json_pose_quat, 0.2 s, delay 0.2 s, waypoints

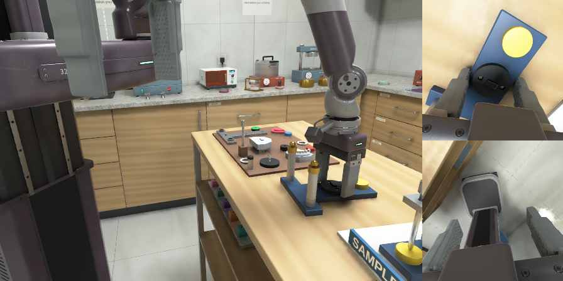R 316 -152 1165, 0 0 -100, 0 -100 0, 94. L 484 259 888, 0 0 -100, 75 -66 0, 64. Base. Camera 489 -351 1187, -42 85 -33, 90 44 -3
{"right": {"position": [0.316, -0.152, 1.165], "rotation": [0.000, 1.000, 0.000, -0.001], "gripper": 0.094}, "left": {"position": [0.484, 0.259, 0.888], "rotation": [0.001, -0.910, -0.414, -0.002], "gripper": 0.064}, "base": [0.000, 0.000, 0.000]}

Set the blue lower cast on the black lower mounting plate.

{"right": {"position": [0.315, -0.152, 1.165], "rotation": [0.000, 1.000, 0.000, 0.000]}, "left": {"position": [0.483, 0.260, 0.891], "rotation": [0.000, -0.910, -0.414, -0.003]}, "base": [0.000, 0.000, -0.001]}
